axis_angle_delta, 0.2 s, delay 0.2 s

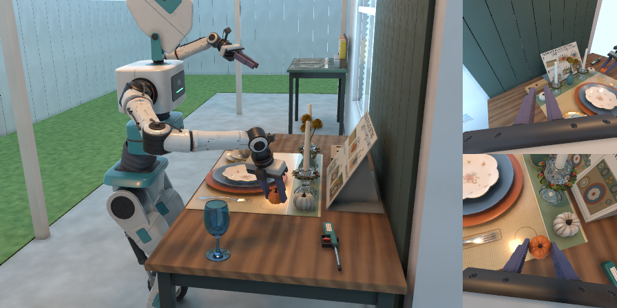R 545 -317 58, 21 40 -89, 89 -46 0, 50. L 406 411 411, 79 -44 -43, -49 -87 0, 20. Base. Camera 611 -1765 679, -14 94 -31, 99 14 -3

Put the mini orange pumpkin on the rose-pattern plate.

right position: -4.0 9.0 1.2; rotation: 0.02 0.00 1.00 14.0; gripper: 4.7
left position: 0.0 0.0 0.0
base: 0.0 0.0 0.0
